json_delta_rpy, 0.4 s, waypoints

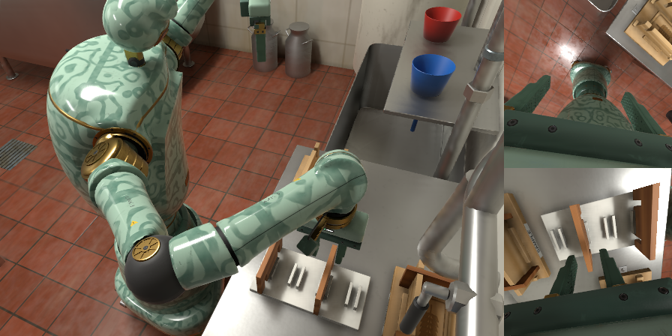R 516 -378 126, 0 0 -100, -93 38 0, 36. L 397 111 299, 0 0 -100, 0 -100 0, 110. Base. Camera 419 -761 758, -6 69 -72, 100 2 -6

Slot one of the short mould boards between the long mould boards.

{"right": {"position": {"x": 1.5, "y": -12.5, "z": -14.7}, "rotation": {"roll": -0.3, "pitch": 0.0, "yaw": -0.1}}, "base": {"forward": -0.1, "left": 0.0, "turn_left": 0.0}}
